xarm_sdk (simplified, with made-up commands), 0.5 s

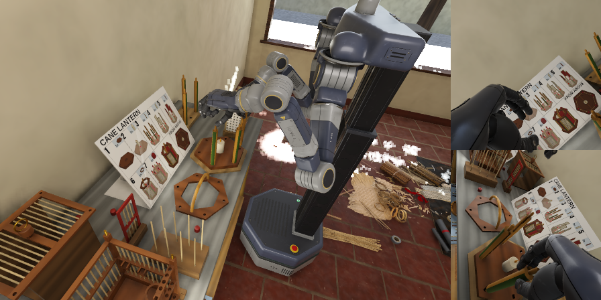R 348 121 219, 4 0 -100, 67 74 3, 13, tips 15 32 124, 24 58 125, 5 61 125, -10 43 56, -22 41 51. L 411 379 336, 36 -9 -93, -91 19 -37, 32, tips 15 -23 124, 24 -70 125, 6 -70 126, -10 -40 66, -22 -39 60. Base. Camera 226 963 735, 17 -74 -65, -95 -29 9
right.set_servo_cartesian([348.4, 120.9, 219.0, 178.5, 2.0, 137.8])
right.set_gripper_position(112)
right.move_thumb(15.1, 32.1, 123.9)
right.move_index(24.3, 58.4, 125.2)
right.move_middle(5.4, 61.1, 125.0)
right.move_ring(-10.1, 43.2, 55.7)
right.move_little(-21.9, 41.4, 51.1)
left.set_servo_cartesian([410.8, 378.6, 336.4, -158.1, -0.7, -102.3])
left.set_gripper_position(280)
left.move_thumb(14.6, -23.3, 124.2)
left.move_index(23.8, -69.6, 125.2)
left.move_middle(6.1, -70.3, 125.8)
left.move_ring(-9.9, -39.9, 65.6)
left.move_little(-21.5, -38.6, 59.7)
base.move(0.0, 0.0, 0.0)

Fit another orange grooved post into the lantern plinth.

right.set_servo_cartesian([347.4, 123.5, 208.8, 178.6, 2.0, 137.8])
right.set_gripper_position(0)
right.move_thumb(16.1, 42.0, 121.1)
right.move_index(23.5, 54.7, 124.1)
right.move_middle(5.8, 54.9, 122.8)
right.move_ring(-10.3, 43.1, 55.8)
right.move_little(-21.4, 41.4, 51.1)
left.set_servo_cartesian([410.7, 378.6, 336.4, -158.1, -0.6, -102.4])
left.set_gripper_position(284)
left.move_thumb(14.7, -23.0, 124.2)
left.move_index(23.7, -69.3, 125.1)
left.move_little(-21.2, -38.7, 59.0)
base.move(-0.1, 0.2, 0.0)
